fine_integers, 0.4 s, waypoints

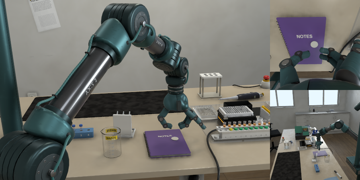R 443 534 62, 0 0 -100, 100 1 0, 25, tips 0 -23 129, 35 103 129, 12 20 131, -12 20 131, -35 102 129. Camera 210 -661 619, 6 95 -31, 100 -8 -3
44262,53374,6227,22096,22297,55,2520,0,-2322,12855,3455,10282,12879,1152,2018,13077,-1151,2017,13083,-3454,10241,12911

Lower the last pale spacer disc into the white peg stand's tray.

44066,53383,1309,22096,22291,55,3105,0,-2622,12855,3455,10202,12915,1152,2318,13077,-1152,2317,13083,-3454,10221,12946
